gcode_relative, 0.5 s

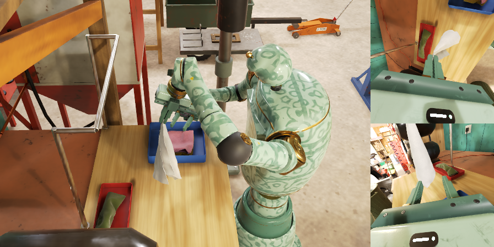R 423 -91 186, 42 90 -10, 91 -42 0, 48. L 470 142 427, 37 0 -93, -93 0 -37, 2. Base. Camera 403 1072 1235, 0 -75 -66, -100 1 0

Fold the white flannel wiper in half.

T2 G91 G1 X0.0 Y0.0 Z0.0 A0.0 B0.0 C0.0 S0.0
